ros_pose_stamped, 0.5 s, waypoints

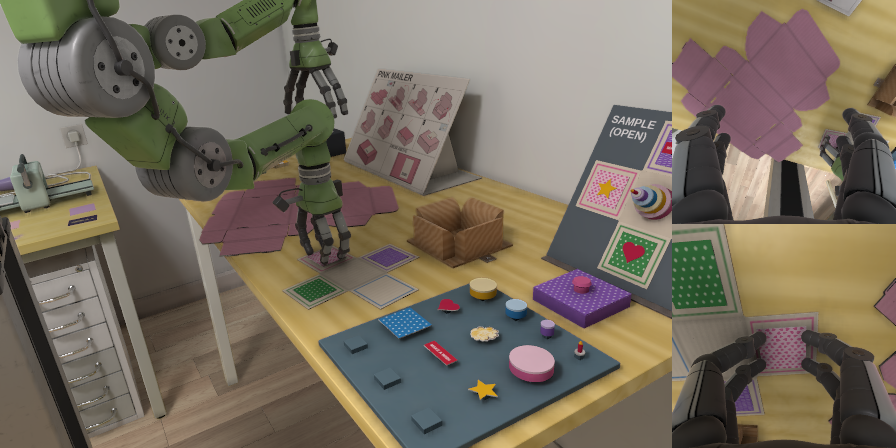R 446 30 20, 0 0 -100, -8 100 0, 38, tips 18 -27 146, 18 27 146, -18 29 146, -18 -30 147. L 575 273 249, 0 0 -100, 31 -95 0, 126, tips 18 74 147, 18 -74 147, -18 -74 147, -18 74 147. Base. Camera 58 -827 476, 40 83 -39, 87 -48 -10
right_pose: {position: {x: 0.4456, y: 0.0303, z: 0.0202}, orientation: {x: 0.042, y: -0.999, z: 0.000, w: 0.000}}
right_gripper: {position: 0.0382}
right_thumb: {thumb_x: 0.0184, thumb_y: -0.0268, thumb_z: 0.1456}
right_index: {index_x: 0.0184, index_y: 0.0274, index_z: 0.1463}
right_middle: {middle_x: -0.0184, middle_y: 0.0287, middle_z: 0.1463}
right_ring: {ring_x: -0.0184, ring_y: -0.0304, ring_z: 0.1466}
left_pose: {position: {x: 0.5753, y: 0.2726, z: 0.2491}, orientation: {x: -0.988, y: -0.156, z: -0.001, w: 0.001}}
left_gripper: {position: 0.1261}
left_thumb: {thumb_x: 0.0184, thumb_y: 0.0740, thumb_z: 0.1466}
left_index: {index_x: 0.0184, index_y: -0.0741, index_z: 0.1465}
left_middle: {middle_x: -0.0184, middle_y: -0.0741, middle_z: 0.1465}
left_ring: {ring_x: -0.0184, ring_y: 0.0741, ring_z: 0.1465}
base: {forward: 0.0000, left: 0.0000, turn_left: 0.000}

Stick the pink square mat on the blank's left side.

right_pose: {position: {x: 0.4456, y: 0.0304, z: 0.0157}, orientation: {x: 0.042, y: -0.999, z: 0.000, w: -0.001}}
right_gripper: {position: 0.0470}
right_thumb: {thumb_x: 0.0184, thumb_y: -0.0328, thumb_z: 0.1465}
right_index: {index_x: 0.0184, index_y: 0.0334, index_z: 0.1462}
right_middle: {middle_x: -0.0184, middle_y: 0.0327, middle_z: 0.1462}
right_ring: {ring_x: -0.0184, ring_y: -0.0335, ring_z: 0.1466}
left_pose: {position: {x: 0.5752, y: 0.2726, z: 0.2491}, orientation: {x: -0.988, y: -0.156, z: -0.001, w: 0.001}}
base: {forward: 0.0000, left: -0.0002, turn_left: 0.000}
